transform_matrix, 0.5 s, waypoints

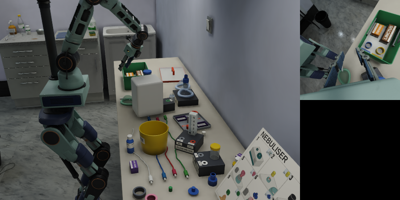R 315 238 192, -41 39 -82, 68 74 2, 47. Base. Camera 362 -1514 793, 6 90 -43, 100 -7 -2
matrix: -0.613 0.676 -0.408 0.315 0.549 0.737 0.394 0.238 0.567 0.018 -0.823 0.192; gripper: 0.047
base: 0.000 0.000 0.000

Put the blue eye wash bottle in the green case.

matrix: -0.194 0.970 -0.147 0.263 0.756 0.243 0.608 0.051 0.625 0.006 -0.780 0.197
